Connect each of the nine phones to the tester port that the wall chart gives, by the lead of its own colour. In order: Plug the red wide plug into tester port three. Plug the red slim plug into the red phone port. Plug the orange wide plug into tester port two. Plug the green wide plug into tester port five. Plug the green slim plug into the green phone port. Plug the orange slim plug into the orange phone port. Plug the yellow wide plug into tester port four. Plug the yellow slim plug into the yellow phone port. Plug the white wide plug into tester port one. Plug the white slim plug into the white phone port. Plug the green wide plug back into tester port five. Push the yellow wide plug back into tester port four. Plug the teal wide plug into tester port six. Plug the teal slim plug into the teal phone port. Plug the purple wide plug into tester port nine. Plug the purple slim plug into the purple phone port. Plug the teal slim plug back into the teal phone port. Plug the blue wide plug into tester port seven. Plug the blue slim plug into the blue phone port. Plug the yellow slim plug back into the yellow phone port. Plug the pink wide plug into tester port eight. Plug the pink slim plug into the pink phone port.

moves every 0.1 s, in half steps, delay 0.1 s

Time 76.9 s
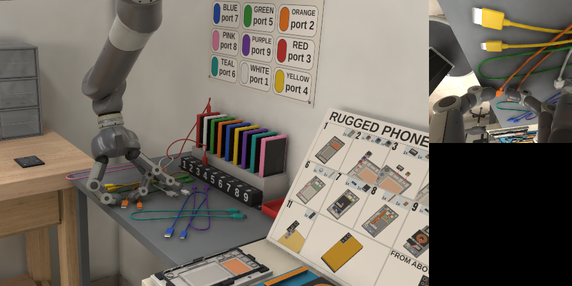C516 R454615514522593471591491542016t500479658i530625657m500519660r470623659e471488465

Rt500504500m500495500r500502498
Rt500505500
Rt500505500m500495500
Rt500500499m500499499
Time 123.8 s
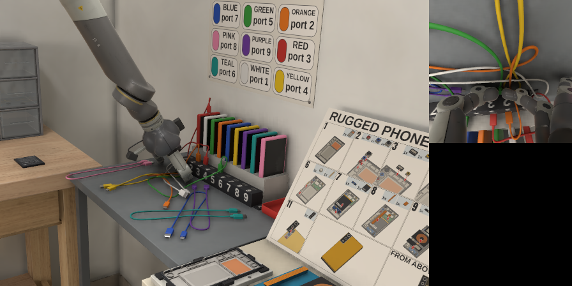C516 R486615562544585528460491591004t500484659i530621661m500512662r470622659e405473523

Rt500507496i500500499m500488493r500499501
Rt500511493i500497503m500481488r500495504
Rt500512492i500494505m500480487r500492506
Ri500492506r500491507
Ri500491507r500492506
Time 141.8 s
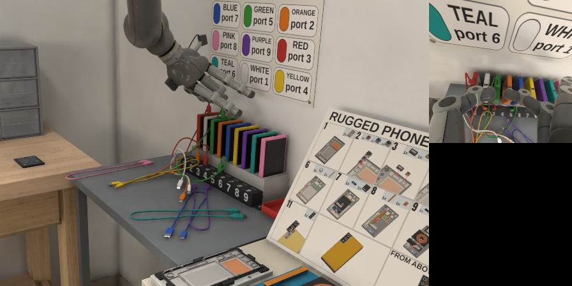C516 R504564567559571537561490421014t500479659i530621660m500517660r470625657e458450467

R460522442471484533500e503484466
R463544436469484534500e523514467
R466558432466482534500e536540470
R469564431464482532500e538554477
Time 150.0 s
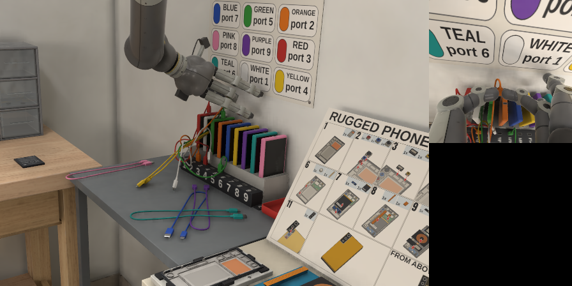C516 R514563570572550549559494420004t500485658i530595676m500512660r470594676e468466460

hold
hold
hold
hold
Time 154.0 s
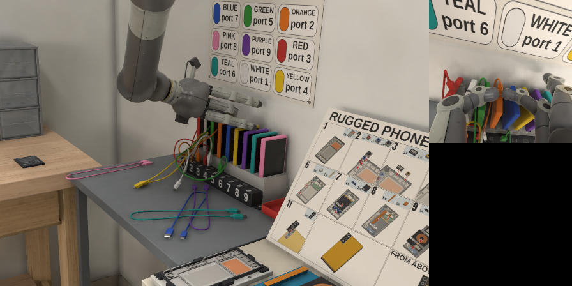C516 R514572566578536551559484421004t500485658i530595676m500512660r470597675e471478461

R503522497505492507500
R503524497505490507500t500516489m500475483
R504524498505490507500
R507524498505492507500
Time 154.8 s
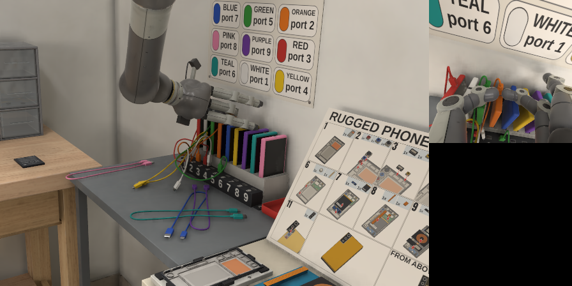C516 R514572566575536555563483425004t500485658i530595676m500512660r470599674e471477459

R507524501501490514500
R508524499500488516500
R508526499500488516500
hold
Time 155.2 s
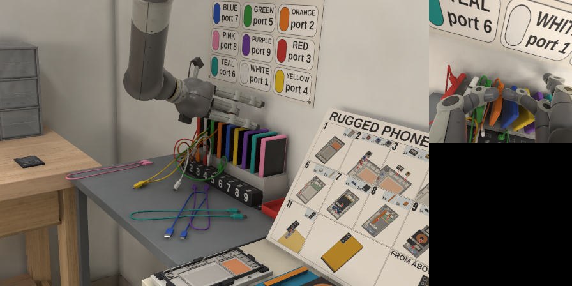C516 R514572566571541557567483428004t500485658i530595676m500512660r470600673e471474458

R503524500504496511500
hold
Rr500495503
R504524501506498508500t500513492m500480488r500496502
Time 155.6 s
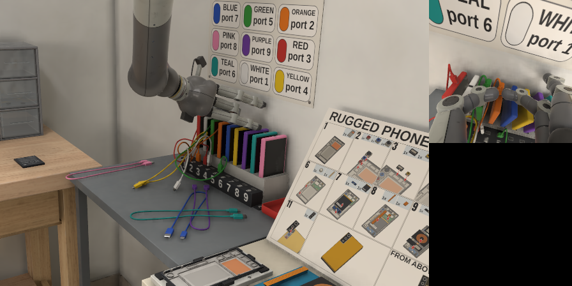C516 R514573566569544558570484430004t500485659i530595676m500512660r470601673e470471458

R503522500t500504498m500493497r500498501
R502520501t500499500m500501500r500499500
R502518501t500498500m500502500
R503516500t500496500m500504500
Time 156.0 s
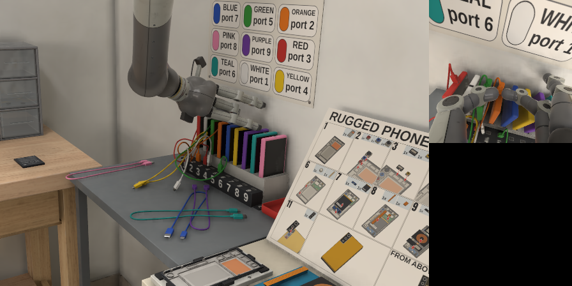C516 R514573566568544558570484430005t500484659i530595676m500512660r470604671e470471458

Rt500495500m500505500
R504512498i500514493m500505500r500503498
R504504498506502508500i500517491m500503500r500512493
R503494497505504510500t500499499i500520488r500519487
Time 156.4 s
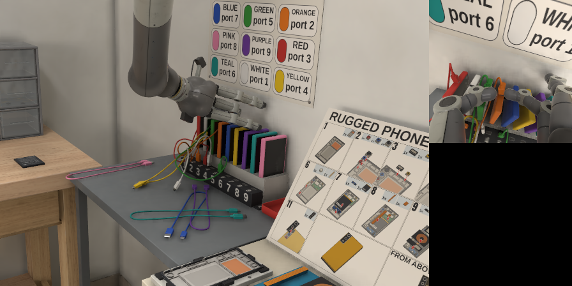C516 R514573566568544558570484430014t500480659i530602673m500518660r470606669e470471458

R503484500505504510500i500517488r500519486
R502478501503504508500i500513490r500512490
R503484503498508509500r500504497
R505494504494512510500i500504497r500499501
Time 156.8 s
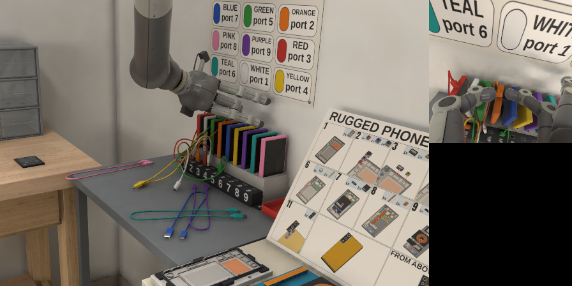C516 R515570566568548556568489427015t500479658i530622659m500518660r470626655e469468457

R508498507491518513500r500498502
R510498506490520515500i500501499
R508498507491518513500
R506498505494512510500
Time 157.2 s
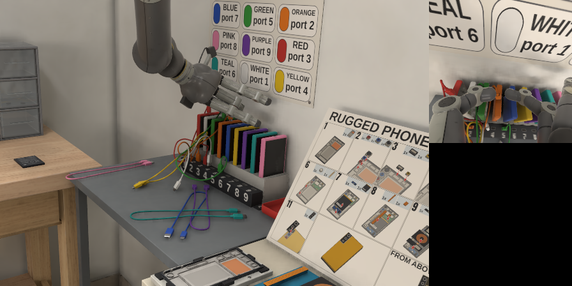C516 R516570567569558544559490420015t500479658i530624657m500518660r470625657e465462464

R504500501495506506500
hold
R502500501t500500501
hold
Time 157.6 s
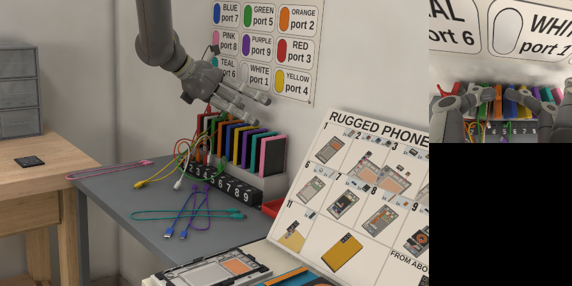C516 R517569567568561540556490418015t500480657i530625657m500518660r470625657e463460467

hold
Rt500501501m500499500
R500500503t500505500m500495500
R503500505
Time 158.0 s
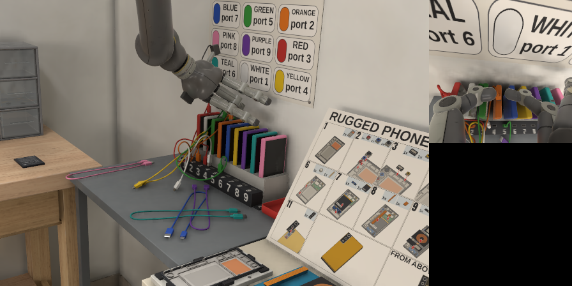C516 R517569567568561540556490418014t500480658i530625657m500518660r470625657e463460467

Rt500500499m500499500
R502504501t500503498i500497502m500494497r500497503
R501506498t500507496i500493506m500488493r500493506
R500508500t500511495i500493506m500483490r500493506e507512498
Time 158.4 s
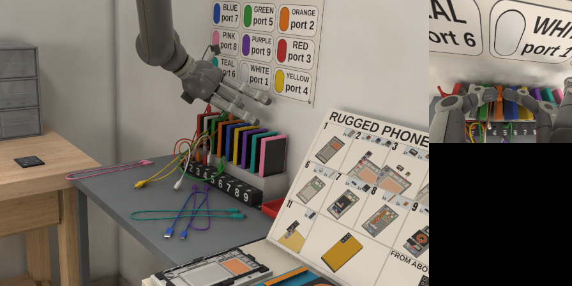C516 R517570568568561540556490418005t500484657i530623658m500512659r470624658e463460468

R501510498i500492506m500488493r500492506
R500512497t500505499i500492506m500493497r500492506
R500514497t500502500i500492506m500498500r500492506
R501518496t500501501i500492505m500499501r500492505
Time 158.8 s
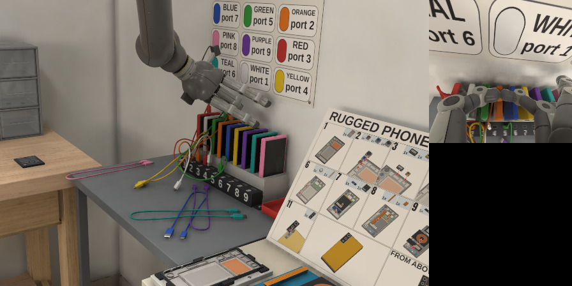C516 R517570568568561540556490418000t500488656i530613666m500509657r470614666e464461467

R500520494t500500501i500492505m500499501r500492505
R500520494i500493504m500500501
R501522496i500499501m500500501r500499501
R501524496t500499502i500505497m500501501r500504497
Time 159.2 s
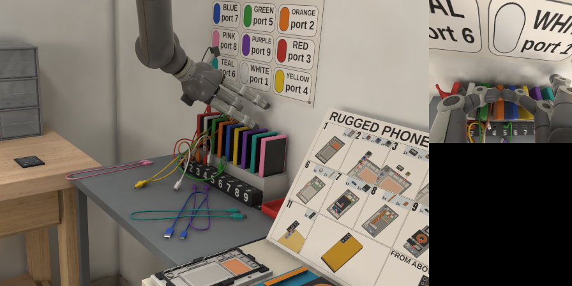C516 R517570567569561540556490418000t500487656i530605671m500510658r470605671e464462467

Ri500508495r500507495
Ri500509494r500509494
Ri500508494r500508495
Ri500506496r500506496
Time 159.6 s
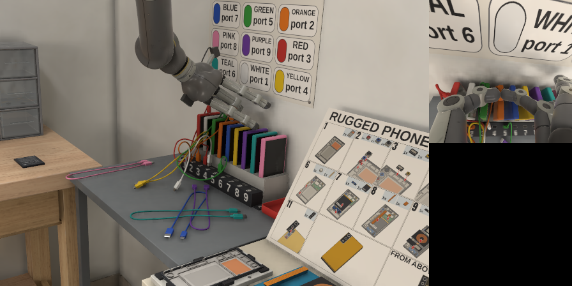C516 R517571567569561540556490418000t500487656i530613666m500510658r470613666e464462467

hold
R501516498i500502499
R500508500t500498502i500503498m500502501r500503497
R500502503t500496502i500505495m500504501r500506495
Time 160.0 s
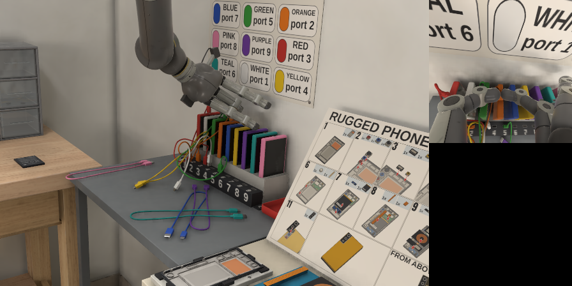C516 R517571567568561540556490418000t500488656i530619662m500511659r470618663e464462467

R500502503t500495502i500505495m500504501r500507494
Rm500503501
Rt500495503i500505496
R494498498500504503500
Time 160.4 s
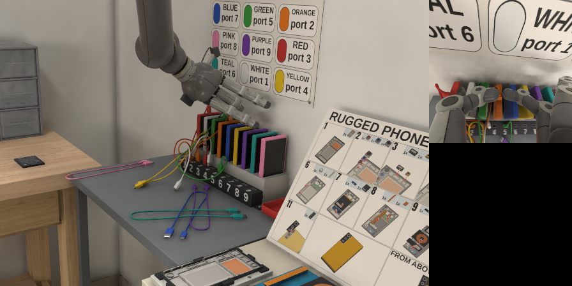C516 R517571567568561540556490418006t500485656i530619662m500515660r470624657e464462467

R481486492500510506500t500496503
R472474487499518510500t500497502i500504496
R469466484498526514500
R467466483499532520500t500501499
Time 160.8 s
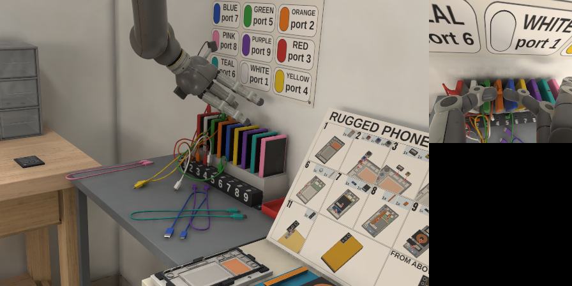C516 R513567565568565533548494413010t500481659i530622659m500515660r470625657e461457468

R462468483499540526500i500504496e474468512
R459480486501544527500
R457506492502544528500
R456526502505544528500
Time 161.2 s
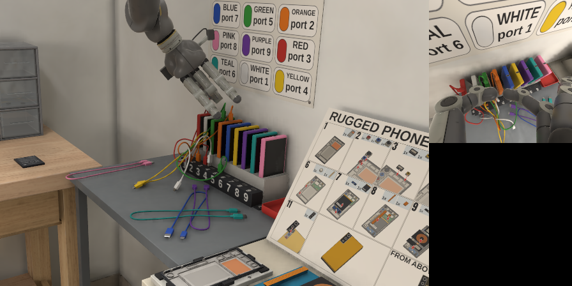C516 R504562561562577515521502402009t500482658i530622660m500515660r470625657e456450471

R456540505509544526500
R456546505510544525500
R458548503513544525500e506532521
R458548503515544523500e510530513
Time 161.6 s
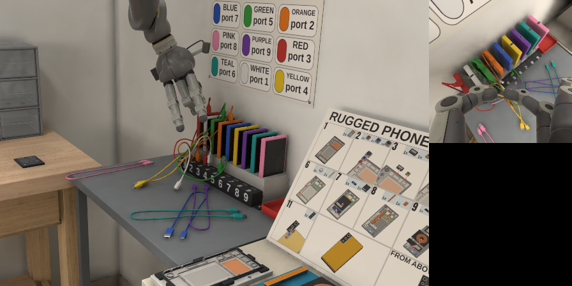C516 R494571561548588502485510402009t500482658i530622660m500515660r470625657e454454478

R458546503519542521500
R458546503520542520500
R456548499521542518500
R462544501522540514500
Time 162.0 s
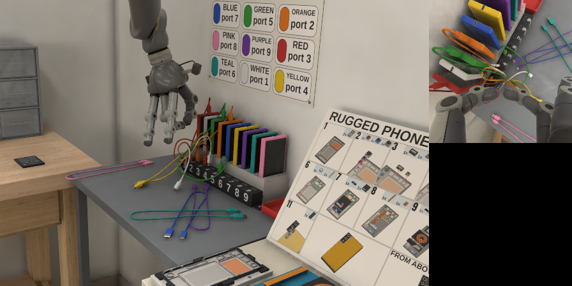C516 R484582562534594502451519415009t500482658i530622660m500515660r470625657e456460480

R472540502519536511500
R483536504516530509500
R496536507513522506500e510524501
R508536509512518505500
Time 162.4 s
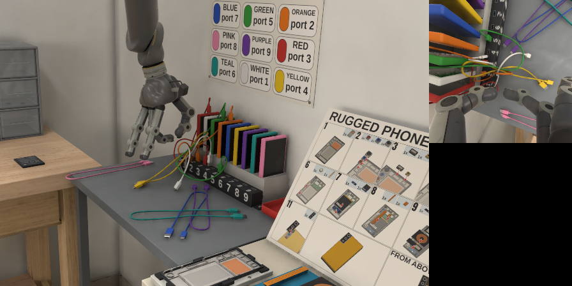C516 R479591563528596507429525434009t500482658i530622660m500515660r470625657e456462481

R515532510510514503500
R513522509507510504500
R506510505
hold
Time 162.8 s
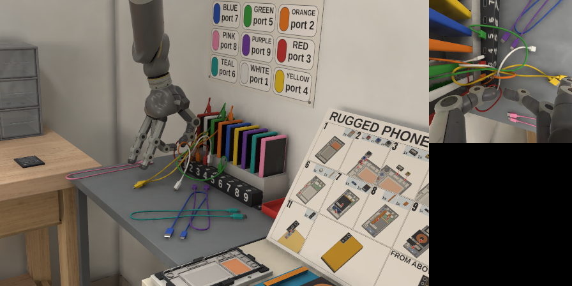C516 R481597565526596510422527443009t500482658i530622660m500515660r470625657e458468482

R500498500501500498500
hold
hold
R502508501499508502500
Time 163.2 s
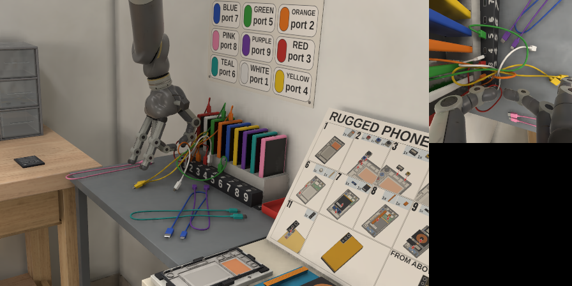C516 R481597565526596511422528443009t500482658i530622660m500515660r470625657e458468482

R505516504497518503500
R505520507496522505500
R505520507496524505500
R505518504497518503500
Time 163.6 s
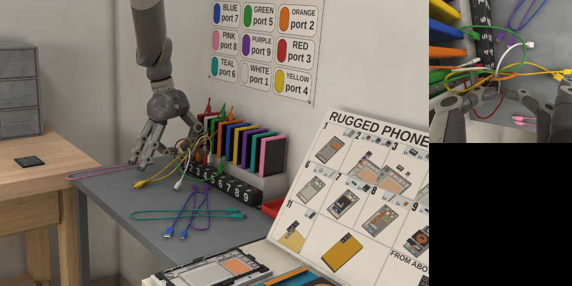C516 R482601566525597505415524454009t500482658i530622660m500515660r470625657e457471485

R503514503500510503500
R504516501
R506518500
R504520501t500501500
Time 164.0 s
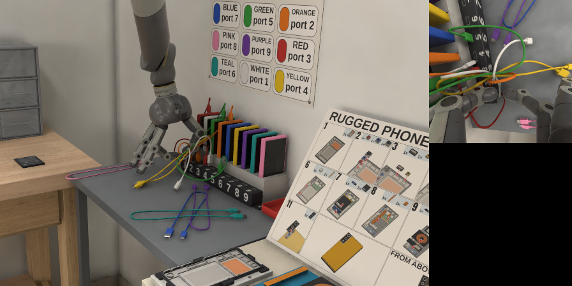C516 R483604566523597503411523460009t500482658i530622660m500515660r470625657e457475487

R504520501
hold
R504506501499500502500
hold
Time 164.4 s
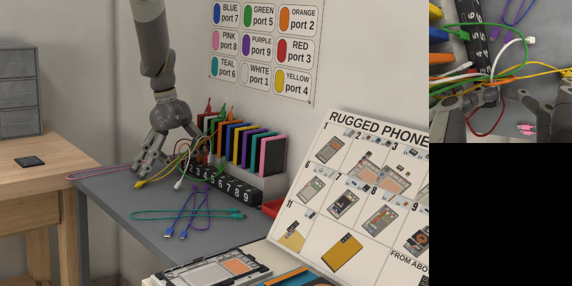C516 R483607566524597503411523460008t500484658i530622660m500515660r470625657e457478488

hold
Rt500499500
Rt500504500i500503497m500495500
hold
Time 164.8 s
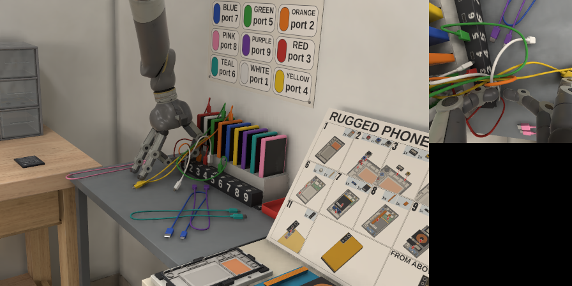C516 R483608566524597503411523460007t500484658i530622660m500515660r470625657e457478488

Rt500504500m500495500
R500500500t500504500m500495500
Rt500504500m500495500
Rt500504500m500494500
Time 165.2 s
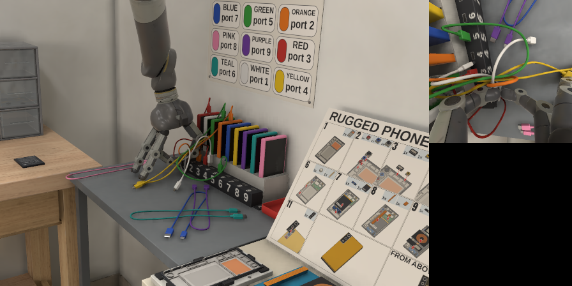C516 R484607566524597503411523460000t500488658i530621661m500510661r470625657e457478488

Rt500505499m500494499
Rt500502498m500496497r500499501
Rt500504497i500500499m500493496r500494505
Ri500497503r500493506
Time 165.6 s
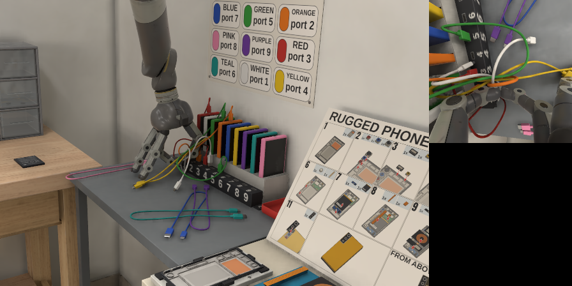C516 R484608567523597503411522460000t500488659i530621661m500508661r470624657e457478488

R496498499i500496504r500492506
R490496497i500496503r500492506
R485492495r500492506
R485490495i500498502r500492505
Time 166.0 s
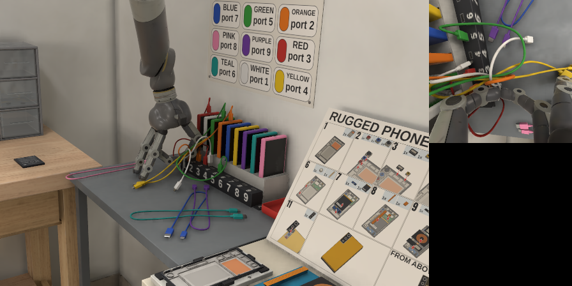C516 R482607566523597503411522460000t500489659i530614666m500508661r470615665e457477488

R481492497r500492505
R480494499i500501499r500493504
R479494500r500495503
R479494500i500498501e496492502
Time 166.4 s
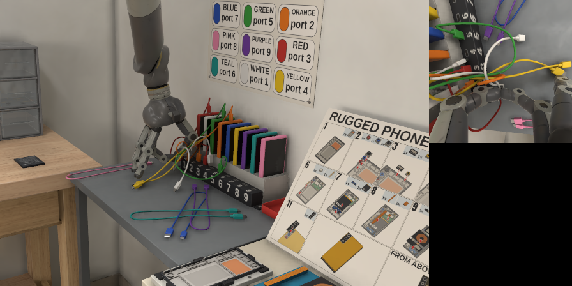C516 R478605565523597503411523460000t500489659i530612667m500508661r470605671e456474488

R479494500i500497502e496492502
R479496500i500496503e495492503
R477494502i500496502r500499501e492490506
R477494502i500498501e493492505
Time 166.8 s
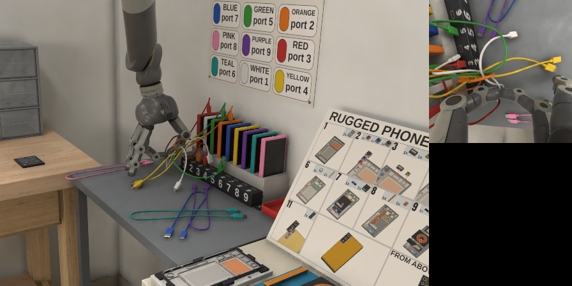C516 R473604566523597503411522460000t500489659i530609669m500508661r470603672e455472489

R483496501e497498503
Ri500497501
hold
Ri500496502
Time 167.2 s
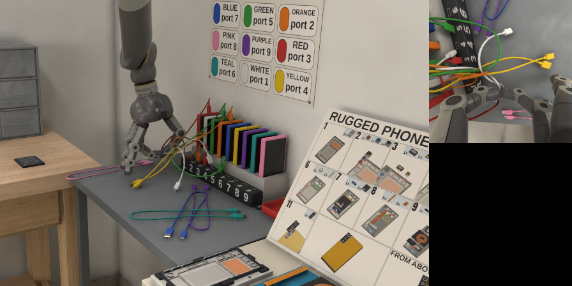C516 R471603566523597503411522460000t500489659i530605671m500508661r470603673e454471490

hold
hold
hold
R491500498499504504500
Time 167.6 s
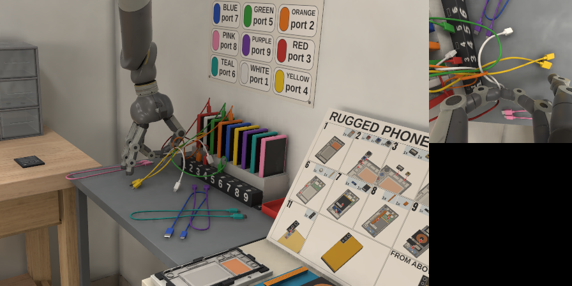C516 R471603566523597503411522460000t500489659i530603672m500508661r470603673e454471490

R480500496497508510500
R475502495495508512500
R477502496495508512500
R476502498497508513500
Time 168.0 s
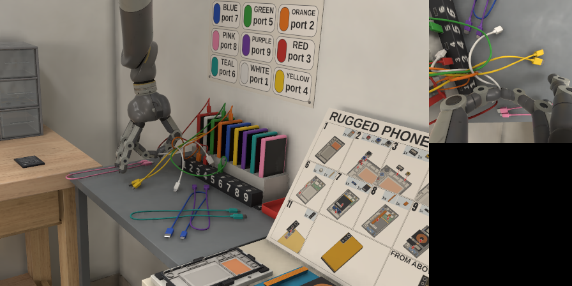C516 R466604565516599499408515464000t500489659i530603672m500508661r470603673e454472490

R477502496497508513500
R477504496495510512500
R474502496495508512500
R474502496497508513500
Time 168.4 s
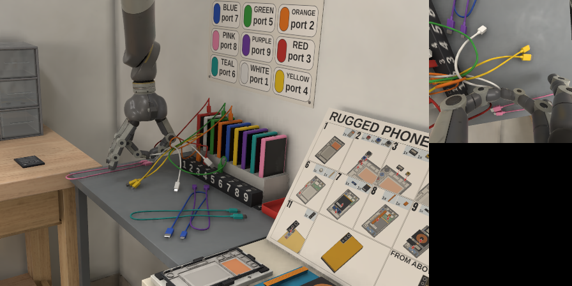C516 R461604564507600496405505470000t500489659i530603672m500508661r470603673e455474489

R477502496497508513500
R477502496495508512500
R474502496495508512500
R476502498497508510500
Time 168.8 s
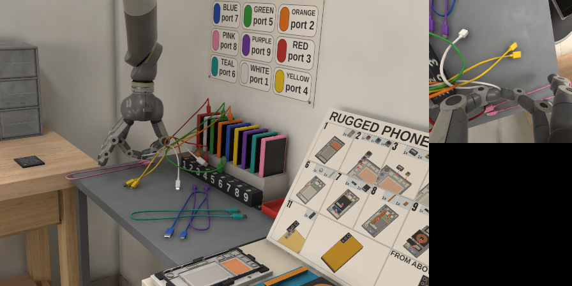C516 R455605563497600493403496476000t500489659i530603672m500508661r470603673e456477489

R483502496497508510500
R489502498
R496502499
hold
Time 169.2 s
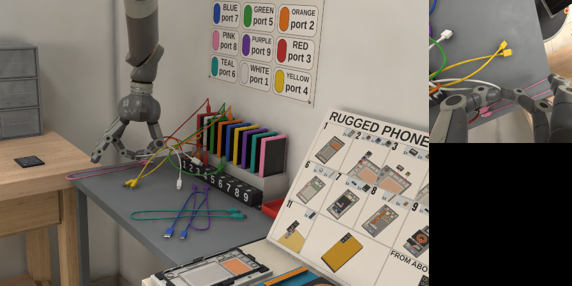C516 R452605563491599491402490481000t500489659i530603672m500508661r470603673e457478489

hold
R494500495
R487500491
R484500491
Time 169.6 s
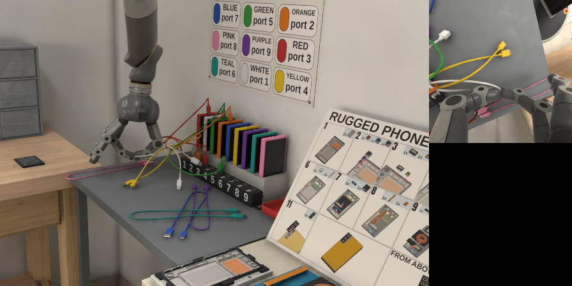C516 R451605562491599491402490481000t500489659i530603672m500508661r470603673e457478489

R482500490
R485500490
R485500490
R482500490
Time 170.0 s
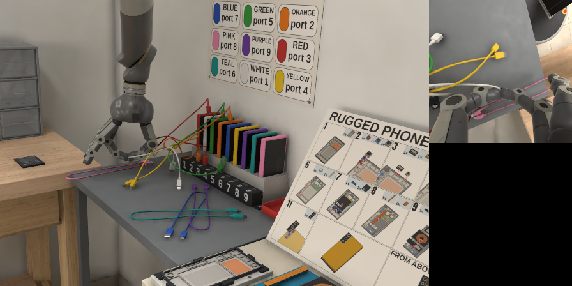C516 R447605560492599491402490481000t500489659i530603672m500508661r470603673e457476488

R482500490
R484500491
R482500490
R484500491
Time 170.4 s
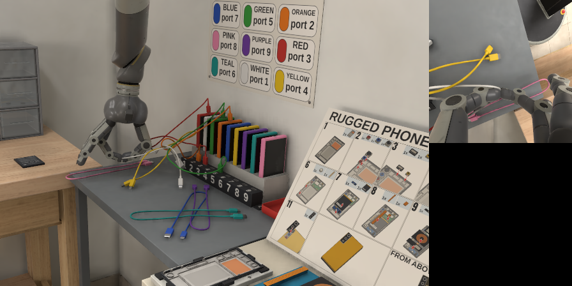C516 R443605558491599491402490481000t500489659i530603672m500508661r470603673e456474488

R484500491
R490500494
hold
hold
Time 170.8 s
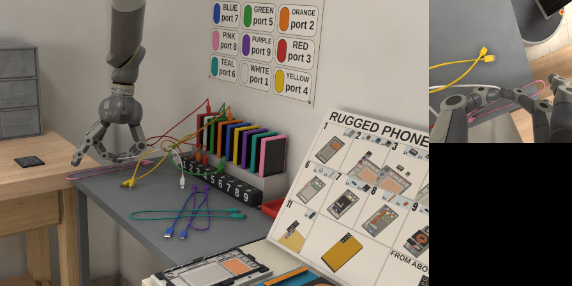C516 R441605556492599491402490481000t500489659i530603672m500508661r470603673e456472488

hold
hold
hold
hold
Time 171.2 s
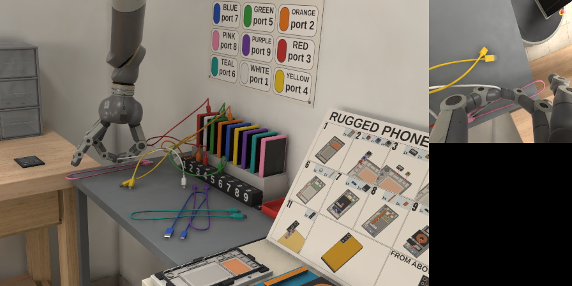C516 R441605556491599491402490481000t500489659i530603672m500508661r470603673e456472488

hold
hold
hold
hold
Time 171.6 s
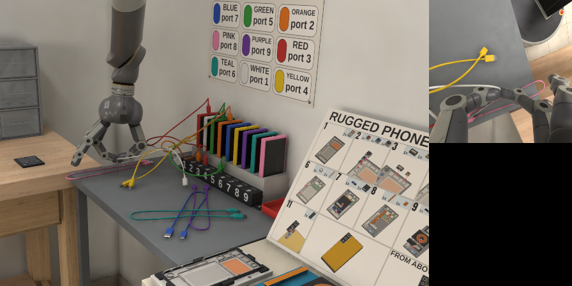C516 R441605556491599491402490481000t500489659i530603672m500508661r470603673e456472488

hold
hold
hold
hold
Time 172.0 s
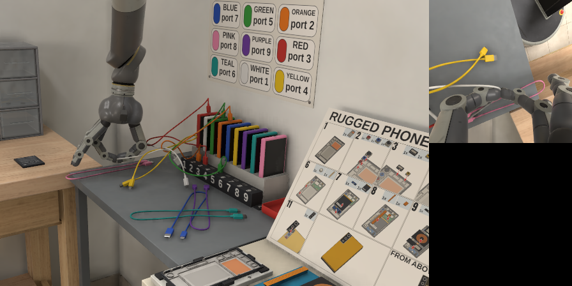C516 R441605556491599491402490481000t500489659i530603672m500508661r470603673e456472488

hold
hold
hold
hold
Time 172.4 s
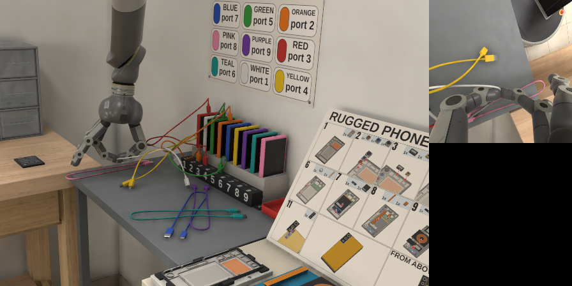C516 R441605556491599491402490481000t500489659i530603672m500508661r470603673e456472488

hold
hold
R494496495499496502500
R488492490499490502500e506498490
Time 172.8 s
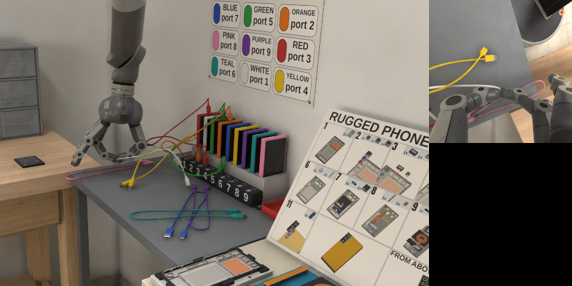C516 R441605556491599491403490480000t500489659i530603672m500508661r470603673e456472488

R486490488502488501500
R488490487500488503500
R486490488499488502500
R486492488499488502500
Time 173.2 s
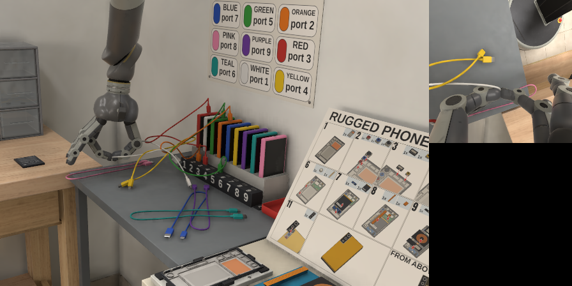C516 R438603553490599490405488471000t500489659i530603672m500508661r470603673e457471486

R485490487499488502500
R488490487499488502500
R488492487499490502500
R488494490499490502500
